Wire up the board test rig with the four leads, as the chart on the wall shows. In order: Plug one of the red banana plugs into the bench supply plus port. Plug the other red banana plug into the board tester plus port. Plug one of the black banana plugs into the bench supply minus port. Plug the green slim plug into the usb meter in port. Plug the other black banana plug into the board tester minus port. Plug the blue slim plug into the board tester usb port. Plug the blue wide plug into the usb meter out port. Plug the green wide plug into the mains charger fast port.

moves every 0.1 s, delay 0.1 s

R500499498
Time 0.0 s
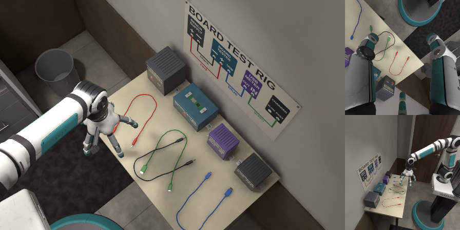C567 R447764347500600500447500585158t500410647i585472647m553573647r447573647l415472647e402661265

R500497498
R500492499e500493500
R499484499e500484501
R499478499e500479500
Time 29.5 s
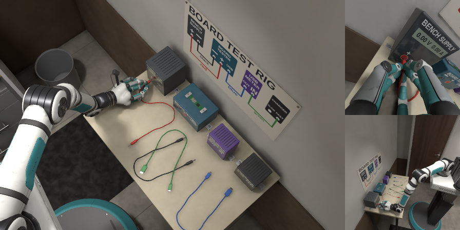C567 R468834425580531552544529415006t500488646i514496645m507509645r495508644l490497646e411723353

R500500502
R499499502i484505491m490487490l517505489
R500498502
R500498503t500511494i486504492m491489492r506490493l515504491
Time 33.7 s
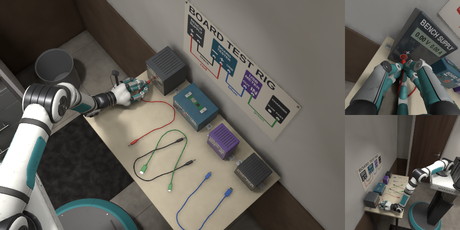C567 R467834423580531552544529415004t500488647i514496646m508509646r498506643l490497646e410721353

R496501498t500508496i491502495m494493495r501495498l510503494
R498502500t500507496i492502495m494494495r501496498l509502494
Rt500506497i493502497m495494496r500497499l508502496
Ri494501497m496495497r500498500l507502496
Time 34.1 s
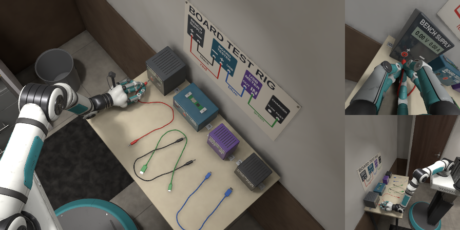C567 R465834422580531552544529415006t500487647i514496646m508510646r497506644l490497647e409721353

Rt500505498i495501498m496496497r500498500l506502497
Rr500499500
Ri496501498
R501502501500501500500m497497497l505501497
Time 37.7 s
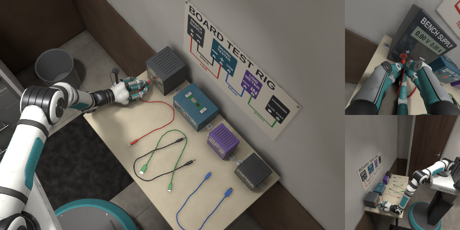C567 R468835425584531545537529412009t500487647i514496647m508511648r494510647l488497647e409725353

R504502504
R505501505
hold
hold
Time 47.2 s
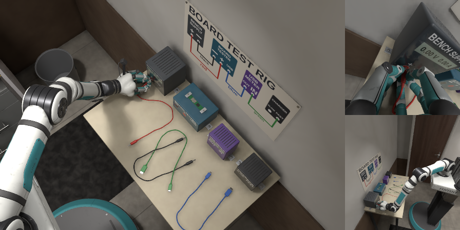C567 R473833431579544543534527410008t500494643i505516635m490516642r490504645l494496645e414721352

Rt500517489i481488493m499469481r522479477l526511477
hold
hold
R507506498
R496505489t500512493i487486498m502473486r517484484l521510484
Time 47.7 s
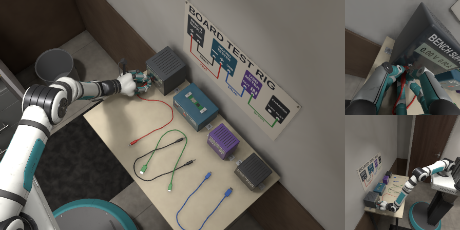C567 R473833431579544543534527410007t500494643i505516635m490516643r491504645l494495645e414720352

R487504482t500510495i491486501m505478491r515488488l516509488
R482504477t500508496i494486502m507483495r512492492l513509491
R484503481t500506497i496486503m508486497r510496495l509508494
R488499493t500504498i498485504m510489499r509498497l507508496
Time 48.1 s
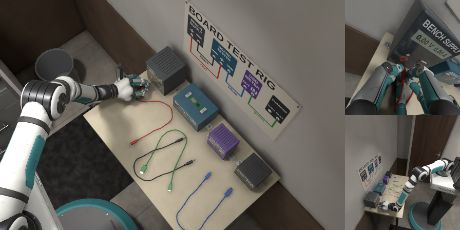C567 R468834424579544543533528410007t500491646i509512640m492513643r490503645l493492646e411716353

R494502496t500503499i499486504m510492500r507501498l504507497
R497501499m509493500r507501498l504507497
Rt500504498r506500498l504506497
R499502501i496493500m504494499r505499499l504505497
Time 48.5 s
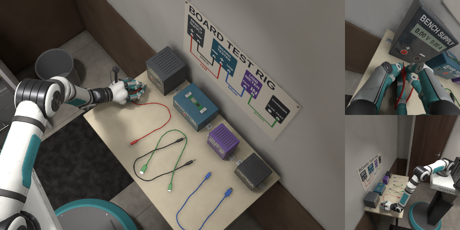C567 R465834422579544542533528410008t500488648i514504645m501512646r491506646l491493648e409715353

R500502501t500504498r504500499
Ri496494500m503495499l504504498
Rt500504498
Ri496496499
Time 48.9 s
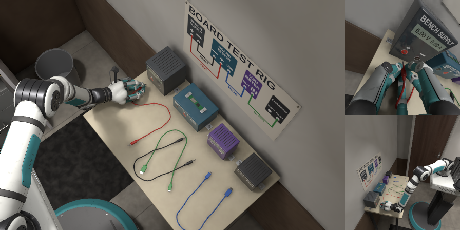C567 R465833422579544542533528410008t500487648i515500647m504512647r492508647l489495648e409715353

Rm502496499l504503498
R503502504501501497500r502499499
R505502507503502494500i496497499
R506503508503503493500
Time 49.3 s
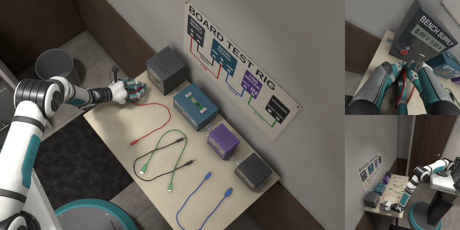C567 R465833423580542542533528410008t500487648i516499647m505512647r493508647l489495648e409716353

R506502509503503493500
R506502508504502493500
R506502507504502494500
R505502506502502496500
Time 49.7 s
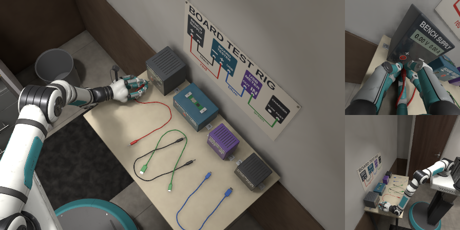C567 R468833426586530541532529410008t500488648i516498647m505512647r493508647l489495648e408727353

R504502505
R503502504
R503501504
R504501504
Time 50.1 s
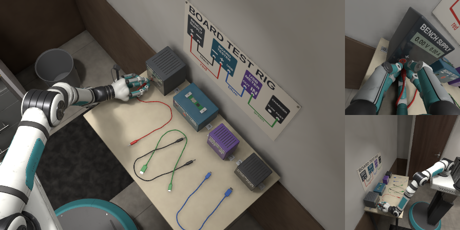C567 R470833428588527540532530410008t500488648i516498647m506512647r492508647l489495648e408729352

R505502504
R504502504
hold
hold
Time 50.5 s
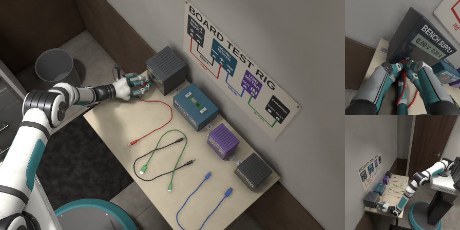C567 R471833428588527540532530410008t500488647i515498647m506512647r492509647l489496648e409730352

R502501502
Rt500505498i493500497m497493497r505495497l508503496
Rt500515491i479504487m489481486r513483486l522508485
Rt500526481i466509472m480470471r521472471l535512469
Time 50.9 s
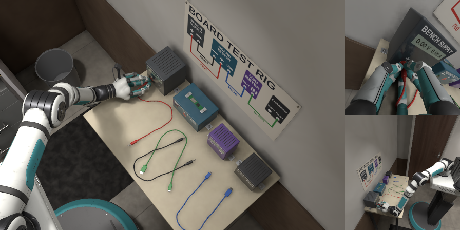C567 R471833428588527540532530410008t500489647i515498647m506512647r493509647l489496648e409730352

Rt500533473i458511459m476463458r526466457l542515455
R502502501
R504503502i459510461m478464459r526467459
R506503503
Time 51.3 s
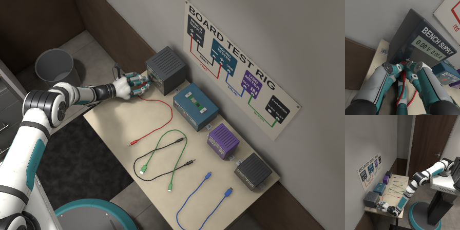C567 R471833429587527540532530410004t500490646i513500645m502511646r493506646l491497647e409730352

R508503504
R509503505
R510503506
R511504506
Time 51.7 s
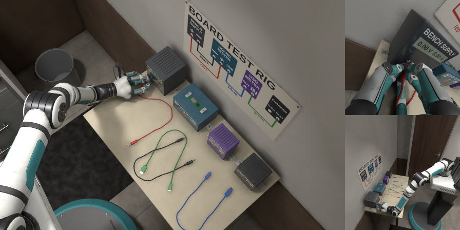C567 R472833430587527541533529410005t500492645i511505644m497513645r490504645l493495646e409731352

R512504506t500529476i462502464m485462461l538518458
R513504506
hold
Rt500528477i463501466l538517459
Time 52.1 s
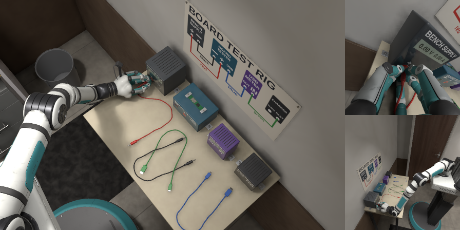C567 R472833431587527541533529410005t500493644i510508642m495514644r490503645l494495645e409732352

R512505505
hold
hold
hold
hold
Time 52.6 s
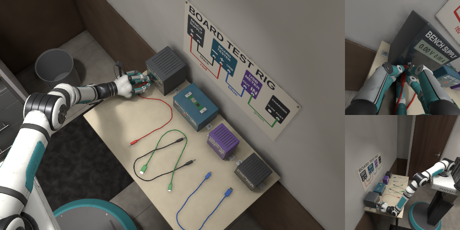C567 R472833431587527541533529410005t500493644i510509642m495514644r490503645l494495645e409732352

hold
hold
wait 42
R513504504
R514504503
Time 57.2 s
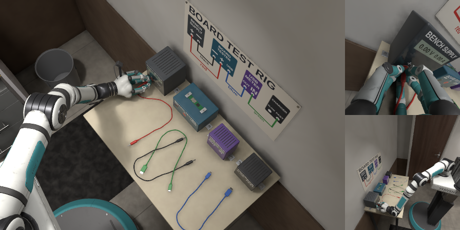C567 R472833431587527541533529410006t500493644i509509642m495514644r490503645l494495645e410732352

R514503503
R514503503
R514503503
hold
hold
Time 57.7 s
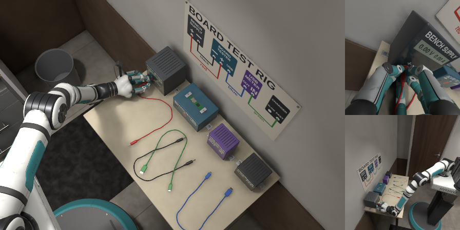C567 R472833431587527541533529410006t500493644i509509642m494514644r489503645l494495645e410731352

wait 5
R509503500
R504503498t500524481i468498474m490464469r527475467l533516467
R500503495t500521485i472497479m492467475r525478473l530515473
R498503492t500520486i474499481m491470477r523479476l528514475
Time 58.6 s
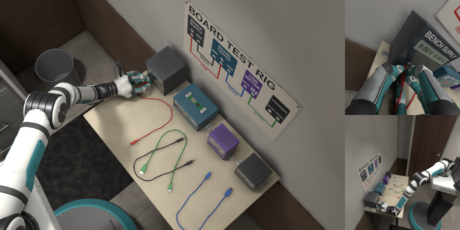C567 R472833431587527541533530410006t500493644i510508642m495514644r489503645l494494645e409730352

R498503492t500514491i480498486m495476483r518485483l520511483
Rt500500498i494494497m504489495r508499495l503505495
Rt500491501i506490502m512501501r500510500l491500500
R501502501t500489502i508489504m514503502r499512502l490500501
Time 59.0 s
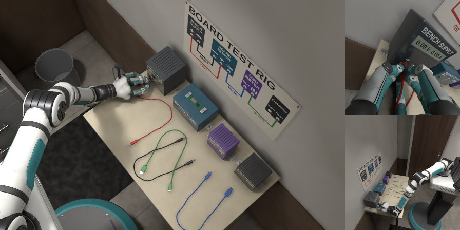C567 R472833428587527540532530410008t500491645i511505643m497514644r488503645l491492646e409729352

Rt500492502i508490503m513503502r500512502l493501501
Ri505492502m509501501r500509501l496501500
Ri501497500m503500500r500503500l498501500
R500502501500499500500i499500500m500499500r500499500
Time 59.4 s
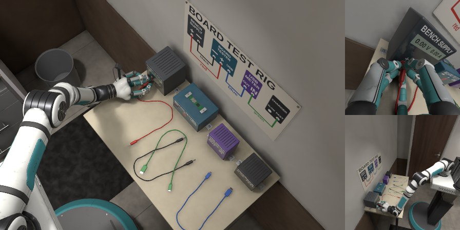C567 R471833428588527540532530410023t500481646i519493647m512516646r489517647l483494646e409730352

R499501499500496500500
R498501498499493501500i499501500
R498500497499491501500
R498500497499491501500
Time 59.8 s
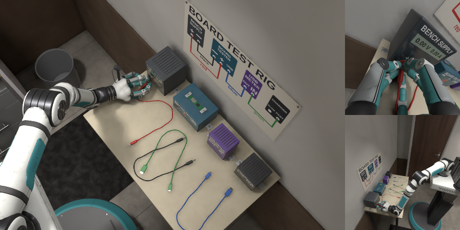C567 R470833428584528546538529412022t500481646i518494647m511515646r489516647l483494646e410725353

R498501497499491501500
R498501497500491501500
hold
R500501500
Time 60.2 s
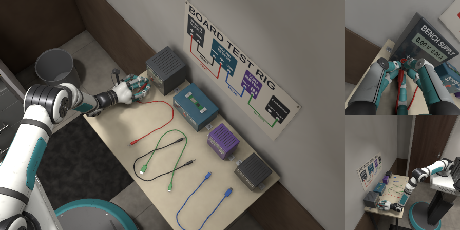C567 R469833426577529557549530418022t500481646i518494647m511515646r489515647l483494646e413721352

hold
hold
hold
R488499489496499504500
R478497477493499508500
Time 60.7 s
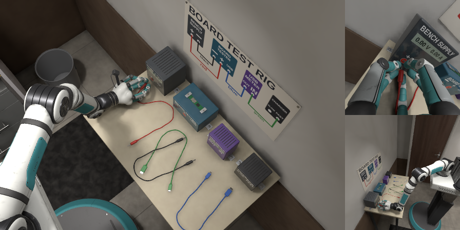C567 R467833424576532556549529418022t500481646i518494647m511515646r489515647l483494646e412718353

R481497478491499511500
R489500484490499513500
R494501487489499514500
R496501487488498515500
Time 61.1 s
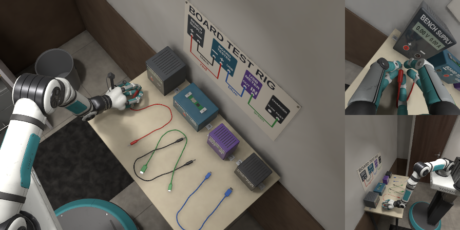C567 R461832416569550553546526415022t500481646i518494647m511515646r489515647l483494646e412707352

R496502488488498515500
R495502489489499514500
R496504491491499511500
R498507494493499508500
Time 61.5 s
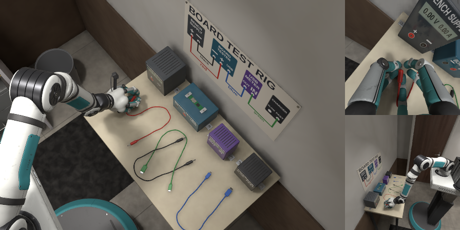C567 R458833410554572544543521412022t500481646i518494647m511515646r489515647l483494646e416693349

R499510497496500505500
R499509500498500503500
R500507500
hold
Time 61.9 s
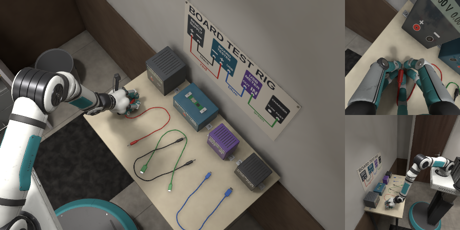C567 R458837408550577541542520412022t500481646i518494647m511515646r489515647l483494646e417694349

hold
hold
hold
Rt500499500i501500500m501501500r499501500l498500500
hold
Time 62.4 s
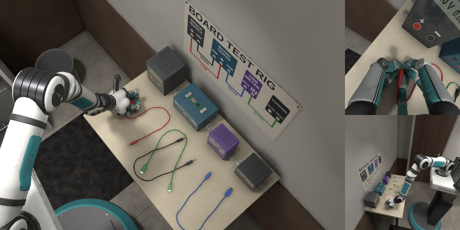C567 R458837408550577541542520412022t500481646i518494647m511515646r489515647l482494646e418694349

R500500501t500496500i504499500m502503500r498503500l496499500
Rt500494500i505498500m503505500r497504500l495498500
R500498502t500497500i503499500m502503500r498502500l497499500
R500496502t500496500i505498500m503504500r497504500l496499500
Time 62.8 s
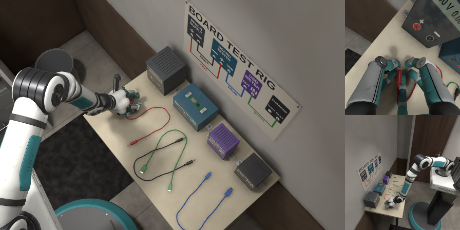C567 R458836408550577541542520412030t500476646i522493646m513518646r487518647l478493646e417694349

R500490501t500496500i505499500m503504500r497504500l496499500
R500483501i504499500
R501478502
R501477502
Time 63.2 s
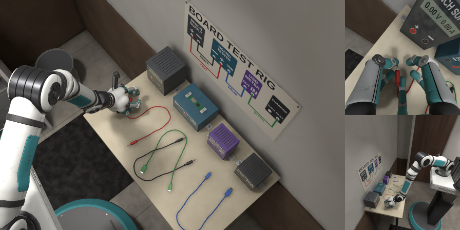C567 R457829408550577541542520412040t500472646i526492646m516523646r484522647l474492646e417687347

R501483502
R500493501
hold
hold
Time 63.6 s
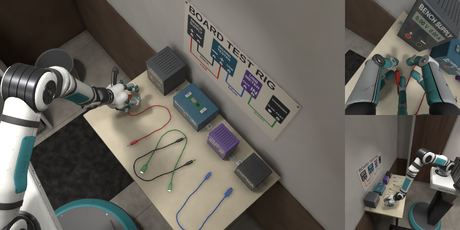C567 R458824408550577541542520412040t500472647i527492646m517523646r483523647l473492646e417683345

hold
R498501493499496500500t500503500i497501500m499498500r502497500l503501500
R495501484499492501500t500503499i496501499m498497499r503496499l504501499
R492501474499489501500t500509496i487504494m493490495r508489494l512504494
R489502468498485502500t500514493i481506490m488484490r512483489l519506490
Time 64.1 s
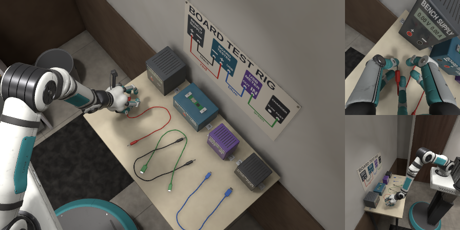C567 R456824403546577544549519415035t500475646i524492646m515521646r485520646l476492646e418680343

R488504465497483502500t500511495i485505492m491488493r509487492l515505492
R488507466497483502500t500508497i490503495m494491495r506491495l510503495
R491512474498486502500t500490506i514496508m507510508r492511508l487496508
R495512485499491501500t500489506r491512508
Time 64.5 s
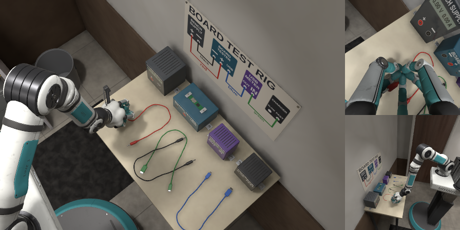C567 R451825390534580550566518427007t500486641i509497639m507509639r494508639l490496639e423676340

R498507496
hold
R500501501
Rm501501500
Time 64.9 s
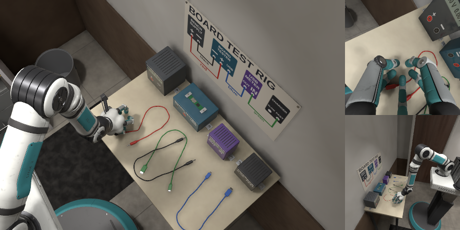C567 R449828386529580552571518432032t500476647i523493647m514519647r486519647l477492647e425678340

R504503506500499500500
R507505514500498500500
R509506518499498501500
R509505518499497501500
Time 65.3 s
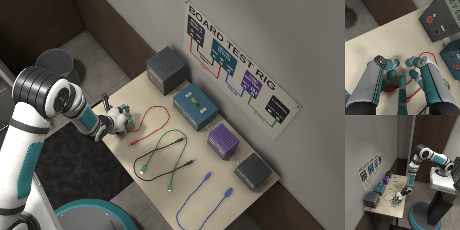C567 R451829388529580553572518433033t500475647i523492647m514520647r486520647l477492647e426679340

R507504514
R505503509
R503502506500499500500
R501502504
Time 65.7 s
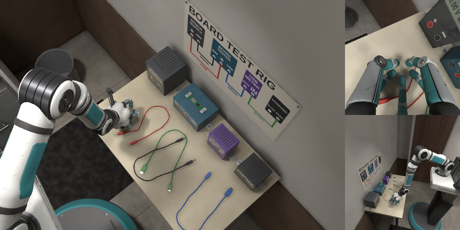C567 R454831394526581553574518435033t500475647i523492647m515520647r486520647l477492647e428681341

hold
hold
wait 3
R501500502
hold
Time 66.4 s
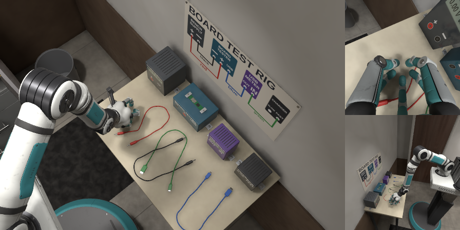C567 R454831395526581553574518436033t500475647i523492647m515520647r486520647l477492647e428682341

hold
R502499499499494500500
R505497497499487500500
R507495495500481500500
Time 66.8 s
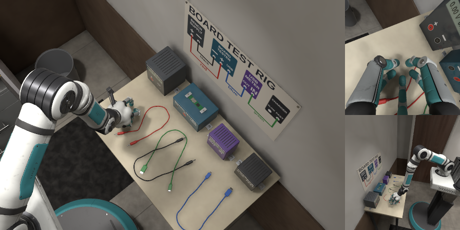C567 R455829394521581555580518443033t500475647i523492647m515520647r486520647l477492647e431680339

R507494494500477501500
R508493494500477501500
R508494495500477500500
R507496495500477500500
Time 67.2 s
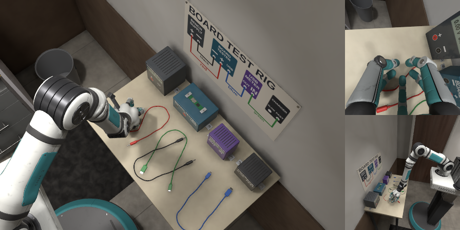C567 R458826391502581559594518473033t500475647i523493647m515520647r486520647l477492647e441678332

R507498495500476500500
R508499495500476500500
R508499496500475500500
R508500495499474501500
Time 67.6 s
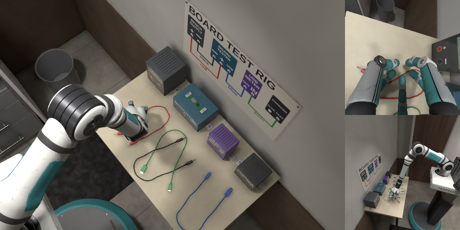C567 R460825389481581556598518508033t500475647i523493647m515520647r486520647l477492647e449680327

R508501495499473501500
R509502494500472500500
R509502494500472500500
R508501494499472500500
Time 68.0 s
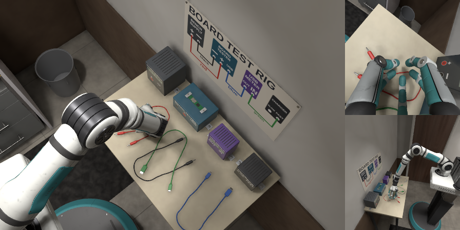C567 R464825385460581544587518546033t500475647i523493647m515520647r486520647l477492647e455685325

R508501495499471500500
R508502495500471500500
R507504495500472500500
R505505496500472500500
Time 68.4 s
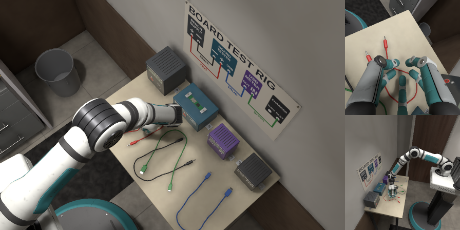C567 R466825382447581526564518575033t500475647i523493647m515520647r486520647l477492647e457692325

R503507496500471500500
R502510495500472499500
R502510496500475499500
R500508497499481500500
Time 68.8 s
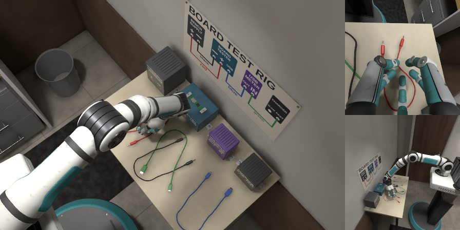C567 R468829379441581499523518596033t500475647i523493647m515520647r486520647l477492647e456705329

R500506498499487500500
R500504499500492500500
R500503500500495500500
hold
